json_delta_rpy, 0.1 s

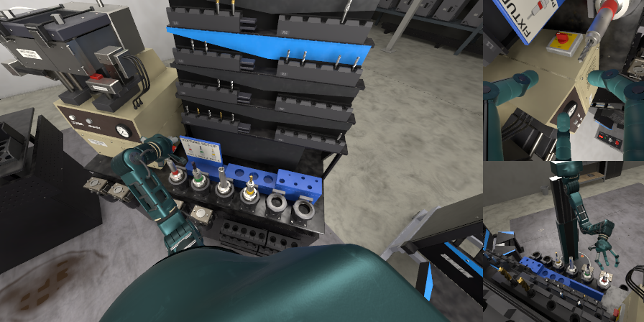R 662 -45 322, 73 -9 -68, 0 99 -12, 70, tips 0 -44 152, 37 21 153, -38 22 152. Base. Head -35 52. Camera 92 -43 835, 50 -35 -79, -57 -82 0

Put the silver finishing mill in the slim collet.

{"arm": {"position": {"x": -11.1, "y": 0.3, "z": 3.7}, "rotation": {"roll": -0.4, "pitch": -1.0, "yaw": 0.8}}}
